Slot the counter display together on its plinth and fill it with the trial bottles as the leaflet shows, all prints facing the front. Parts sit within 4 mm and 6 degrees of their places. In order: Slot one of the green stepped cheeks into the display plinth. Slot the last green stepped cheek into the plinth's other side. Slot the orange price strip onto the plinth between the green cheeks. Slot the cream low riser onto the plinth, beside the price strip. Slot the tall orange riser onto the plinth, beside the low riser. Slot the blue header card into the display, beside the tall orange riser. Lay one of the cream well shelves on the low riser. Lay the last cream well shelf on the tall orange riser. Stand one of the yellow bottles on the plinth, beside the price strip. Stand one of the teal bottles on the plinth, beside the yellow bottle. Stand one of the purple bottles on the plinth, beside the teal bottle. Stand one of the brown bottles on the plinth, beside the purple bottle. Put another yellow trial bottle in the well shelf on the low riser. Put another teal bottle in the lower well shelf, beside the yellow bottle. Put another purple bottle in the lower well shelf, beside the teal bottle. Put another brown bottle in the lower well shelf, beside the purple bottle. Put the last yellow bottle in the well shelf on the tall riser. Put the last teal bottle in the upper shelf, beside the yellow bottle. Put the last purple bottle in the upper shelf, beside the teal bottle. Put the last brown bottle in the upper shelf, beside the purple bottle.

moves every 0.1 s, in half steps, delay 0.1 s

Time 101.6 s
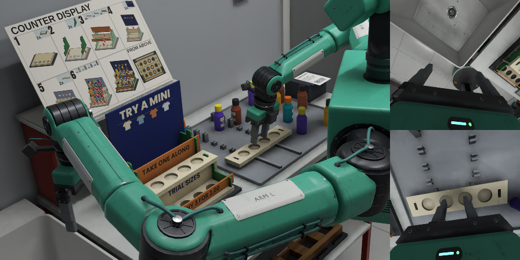C528 R529726654486598513570500572041e615649691 L425674494500600500531500595110e479640420

hold
hold
hold
R498498496
hold
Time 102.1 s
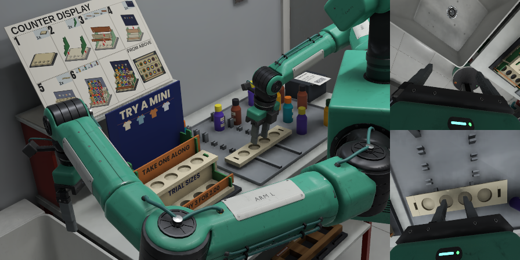C528 R529726654486598513570500572041e615649691 L426674494499600500531500595110e479640420

hold
hold
R503506500
R503516500501498501500
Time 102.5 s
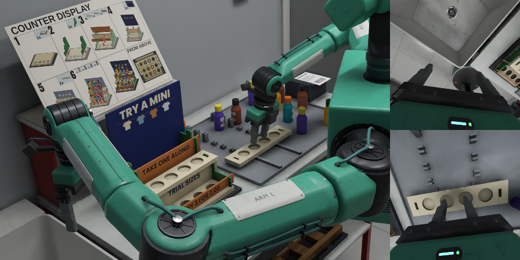C528 R529726654486598513570500572041e614649691 L426674494499600500531500595110e479640420

R501518499
R501514499
R501508499
hold
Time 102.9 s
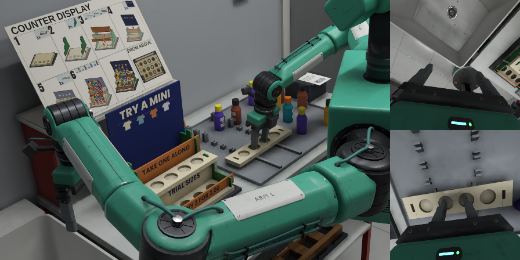C528 R529730654486598513569500572041e614650691 L426674494499600500531500595110e479640420

hold
R503498500500500500460
hold
hold
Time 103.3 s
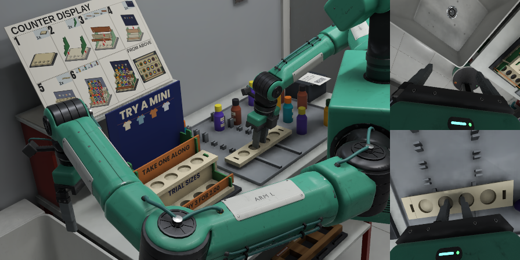C528 R529730654486598513569500572016e614650691 L426674494499600500531500595110e479640420

hold
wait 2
R501478499
R498456496
R491436486
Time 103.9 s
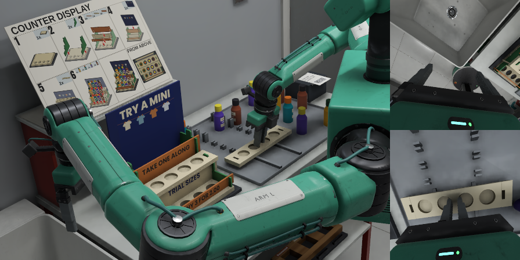C528 R529729654486598513569500572013e614650691 L426674494499600500531500595110e479640420

R479424472500496500500e470478502
R456418447500492500500e429462505
R437418427500490500500e388450499
R426424416501490499500
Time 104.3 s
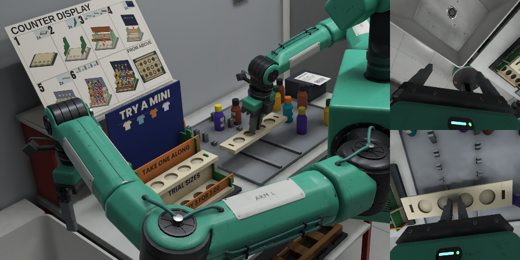C528 R524713648485598513567501574013e608645692 L426674494499600500531500595110e479640420

R420430413500492500500
R413436414499494501500
R409444419e369452458
R399452426500500500500e371450447
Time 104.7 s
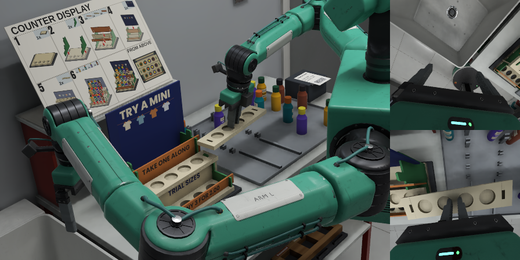C528 R506698629485598512562500578013e579634688 L425674494499600500531500595110e479640420

R389458431500502500500
R385466435499506501500
R384472439499508501500
R387480445499508501500e400486425
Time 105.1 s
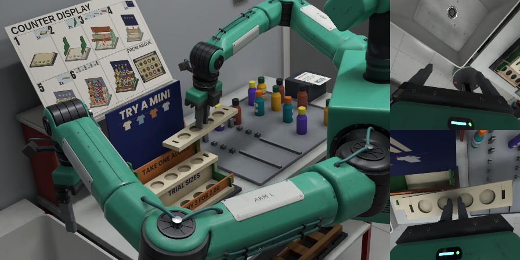C528 R482689614486598512564500577013e553625675 L425674494499600500531500595110e479640420

R393488450500508503500
R414500463500506503500
R440512476500504503500
R470524491
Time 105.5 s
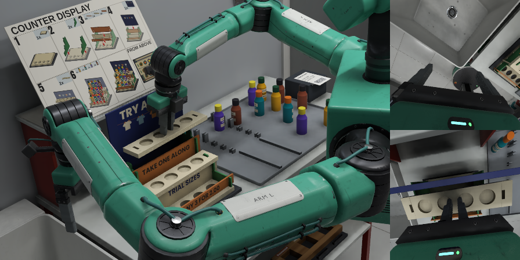C528 R459687603487598513568500573013e534623660 L425674494499600500531500595110e479640420

R493530502
R503520506
hold
hold
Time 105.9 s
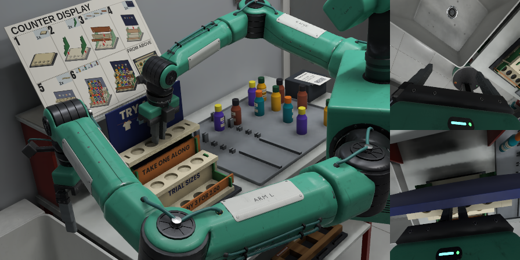C528 R455692601486598513569501573013e530627657 L426674494499600500531500595110e479640420

hold
hold
hold
R504500504
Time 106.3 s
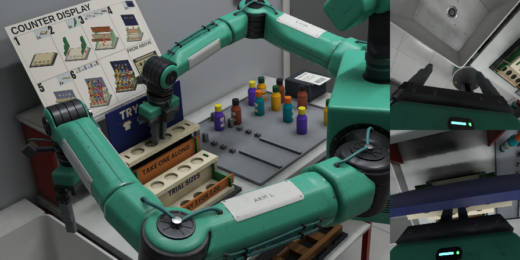C528 R455692601486598513569501573013e530627657 L425674494499600500531500595110e479640420

hold
R503498503
hold
hold
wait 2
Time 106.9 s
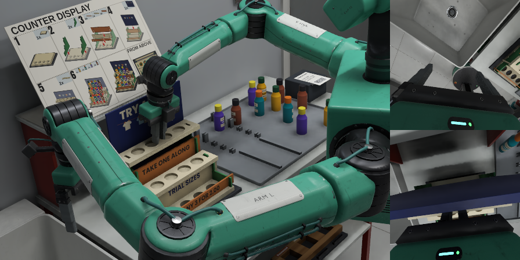C528 R455692602486598513569501573013e530627658 L425674494499600500531500595110e479640420

hold
R504504501
R506512503
R504518501
R503520500
R503520500
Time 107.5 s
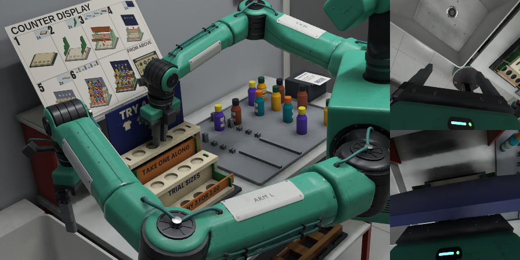C528 R455694602486598513569500573013e530628658 L426674494499600500531500595110e479640420

R504516501
R503508503
hold
R501500501500502500500
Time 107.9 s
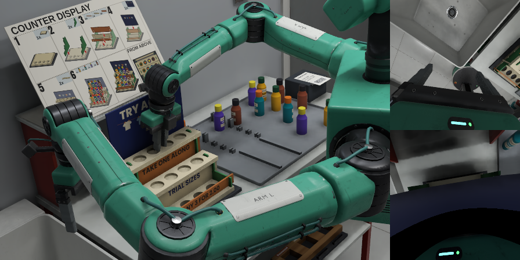C528 R455698602486598513569500573013e530630658 L426674494499600500531500595110e479640420

Re496494493
hold
hold
R504498501500500500517
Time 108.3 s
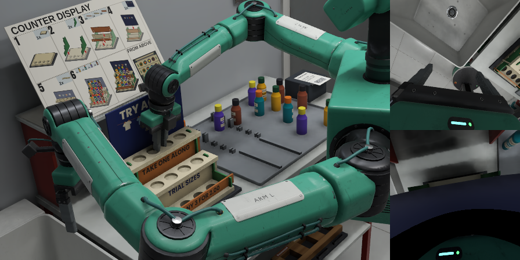C528 R455698602486598513569500572013e530629658 L426674494499600500531500595110e479640420

hold
hold
hold
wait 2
R503482503
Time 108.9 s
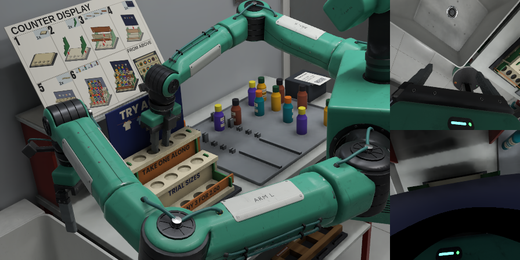C528 R455698602486598513569500572030e530629658 L425674494499600500531500595110e479640420

R509468505500498500500
R529468516500488500500
R555478533499478499500
R578486555499466499500
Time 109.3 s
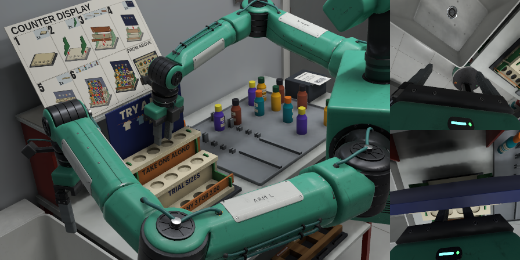C528 R459693604485598512565500576030e533627660 L425674494500600500531500595110e479640420

R592492574497456497503e597506578
R594498587498452496500
R591502592498450496500
R589506598498448493500
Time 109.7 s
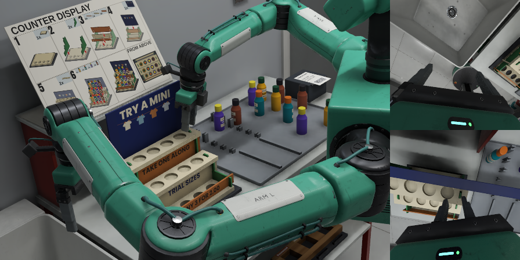C528 R478692620484598506537500593033e553628676 L426674494499600500531500595110e479640420

R585508603498448493503e623528553
R581508607500448494500
R579510608501448493500
R578512607501448493500
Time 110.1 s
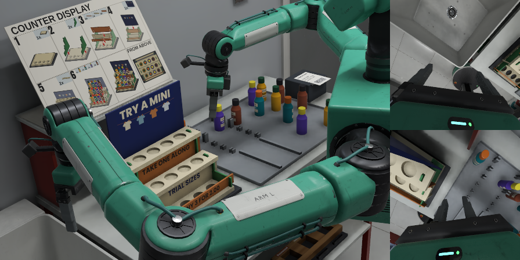C528 R496693643486599499498500600036e581635688 L426674494499600500531500595110e479640420

R575510607501448493504
R576510608503448494500
R575510607503448494500
R575510607504448493500
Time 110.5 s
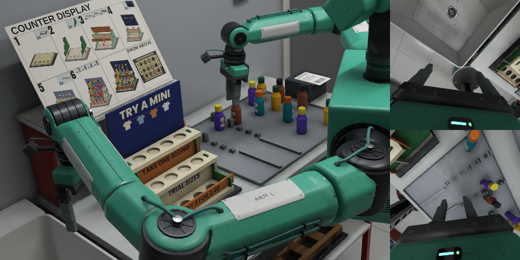C528 R512696667492600496460500592040e604643692 L426674494499600500531500595110e479640420

R575510607506450494500
R575510610504448496500
R575510610504448496503
R572510610506448497500
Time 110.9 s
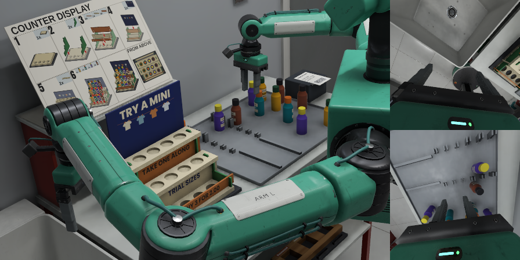C528 R529699690497600496428501569040e622648690 L426674494499600500531500595110e479640420

R572512610506448497500
R569512607506450497500
R565514600504452498500
R554516585504460498500
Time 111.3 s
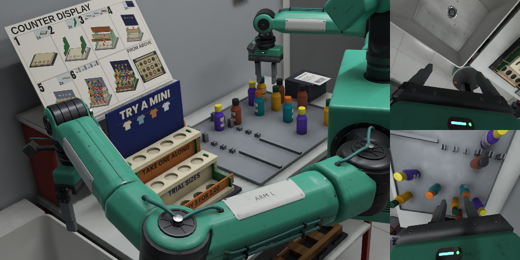C528 R544702714500600498407501537043e632651687 L426674494499600500531500595110e479640420

R541518561504470498500e508508497
R521522533503484500500e503506500
R506524511503494500500e497506500 Le496502502
R501514499
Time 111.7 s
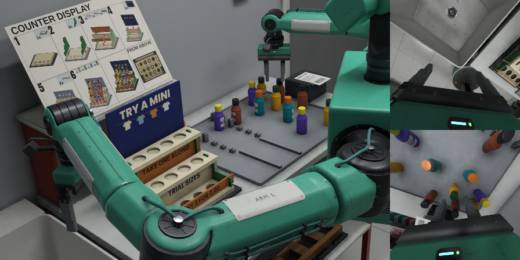C528 R551707726501600499402501520043e635652686 L426674494499600500531500595110e479641420

R500502497
hold
hold
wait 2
R500496494
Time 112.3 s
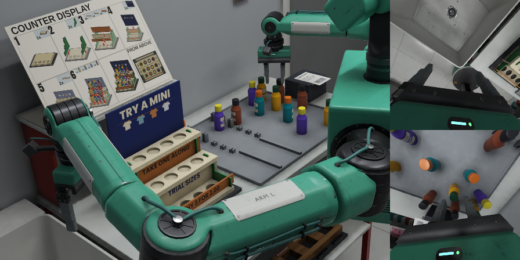C528 R551709726501600500402501519043e635652686 L426674494499600500531500595110e478641420

R498496493
hold
hold
R501500496500516500500
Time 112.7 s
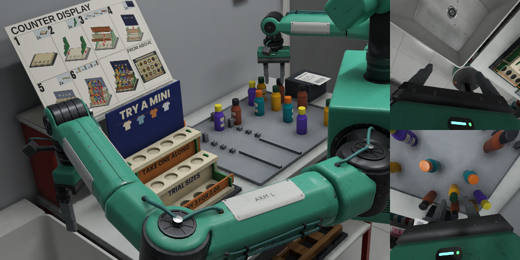C528 R551709725501600500402501519043e635652686 L426674494499600500531500595110e479641420

R503504494501532501500
R503506494501542501500
R506508494499546501500
R503516494499540501500
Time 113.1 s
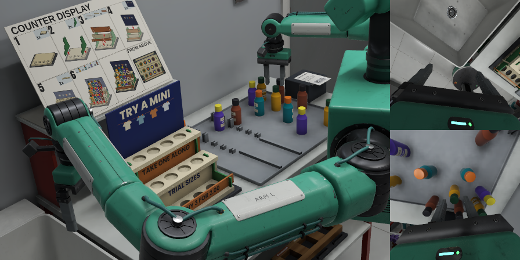C528 R551710724500600500410500543043e636653686 L426674494499600500531500595110e479641420

R503524497501528501500
R503526497500514500500
R503522497500504500460
R501512496500500500460
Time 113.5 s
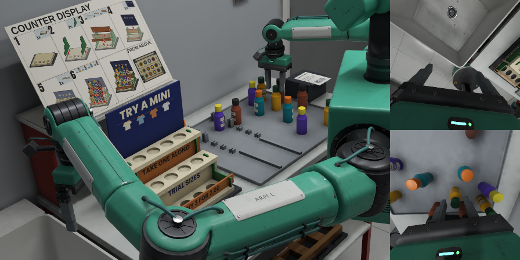C528 R551715724500600500419500558043e636653686 L426674494499600500531500595110e479641420

R500502497500500500460
R501498499500500500477
hold
hold
R501480499
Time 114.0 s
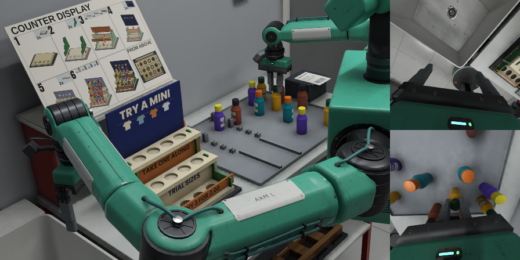C528 R551717724500600500419500558023e636653686 L426674494499600500531500595110e478641420

R500462497
R498454490501502501500
R498456479501504501500
R490466452500512500500
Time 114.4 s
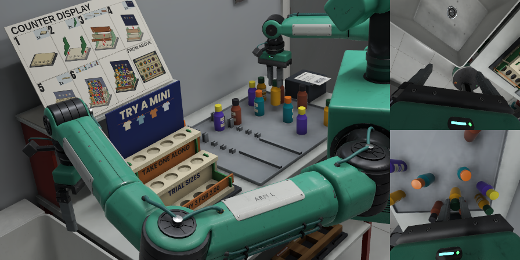C528 R551710723499600500419499559023e637653686 L426674494499600500531500595110e478641420

R480476426499520499500
R468482400500526500500
R462484384500532500500
R459486375499534499500
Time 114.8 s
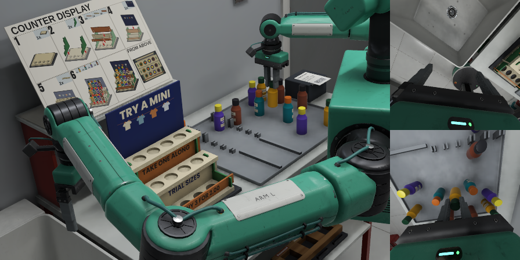C528 R546705706499600501430499571023e637652686 L426674494499600500531500595110e478641420

R456488375497534500500
R453490378499534501500
R455492379499536501500e440482517
R454490377497536500500e427474516 Le500496503
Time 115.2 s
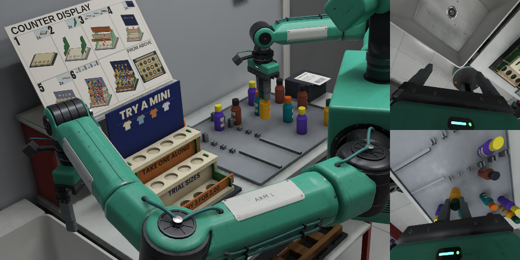C528 R536703680500600501451499587023e630651688 L426674494499600500531500595110e478641420

R454492377499534499500e416470516
R453490378500534500500e403468512
R453490378499534501500
R453490378499536501500
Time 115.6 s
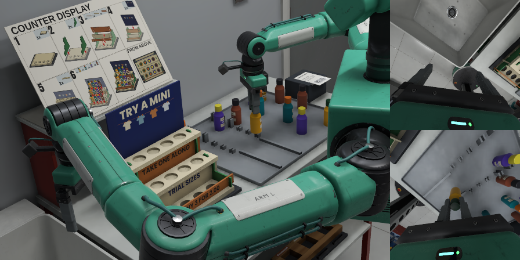C528 R525701654500600501475499597023e613645691 L426674494499600500531500595110e479640420

R454492379497536500500
R452492380497534500500e368466482
R449492380499534501500e362466471
R446490380500534500500e362468462
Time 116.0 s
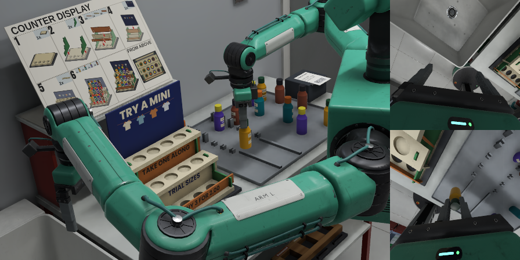C528 R515700628500600500501500600023e587638690 L426674494499600500531500595110e479640420

R443490383499536501500e364472451
R436492387499536501500e368476441
R431492390499534501500e372478428
R422492393499534501500e381482422
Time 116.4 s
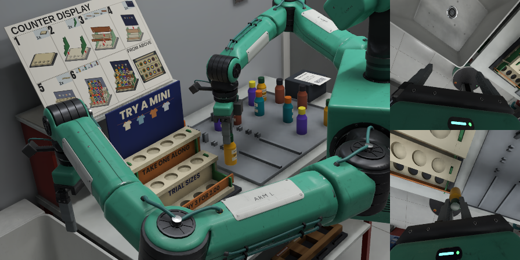C528 R502698603500600500528500596023e558631680 L426674494499600500531500595110e479640420

R415490400499534501500e390486415
R410494406499534501500e400492413
R406498410499534501500e409500410
R405508420499532501500e417508407
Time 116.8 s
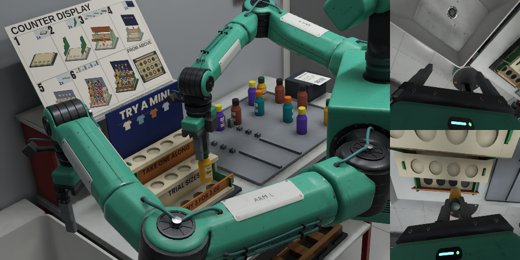C528 R483697582500600500551500586023e534628662 L425674494499600500531500595110e479640420

R408520429499530501500e427518411
R426534447500524503500e444524428
R448542465500516503500
R473542485499508501500
